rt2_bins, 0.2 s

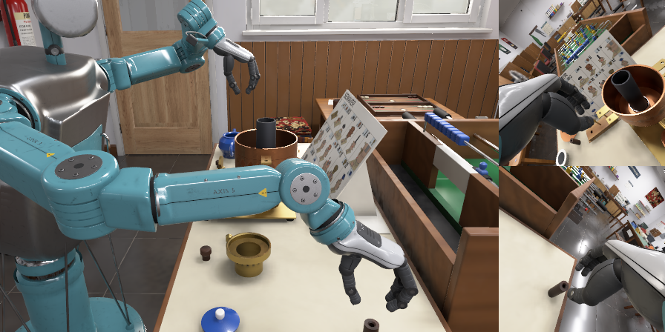R 761 -402 114, 7 -1 -100, 98 -18 7, 35, tips 15 22 124, 24 73 125, 6 72 125. L 542 178 307, 8 0 -100, -100 1 -8, 14, tips 15 -33 124, 23 -62 125, 6 -61 125. Base. Camera 592 -862 529, -3 92 -40, 100 3 -1

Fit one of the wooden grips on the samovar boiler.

0 128 128 117 128 128 128 161 128 128 128 128 128 128 128 128 128 128 128 128 128 128 128 217 128 128 128 128 128 128 128 128 128 128 128 128
